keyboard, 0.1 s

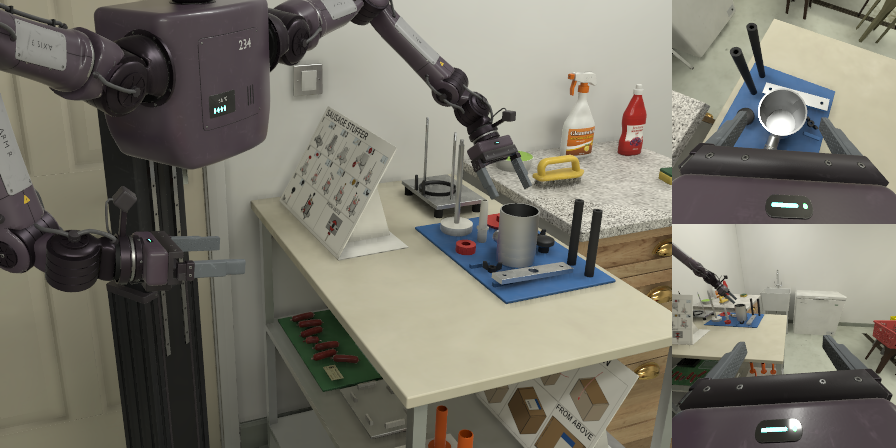R -162 486 1038, 90 14 40, 42 -12 -90, 110. L 405 639 1731, 40 76 -51, -79 0 -62, 105. Base. Camera 821, 0 39 92, 100 0 0

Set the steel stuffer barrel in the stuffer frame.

L> d2 f5 s3
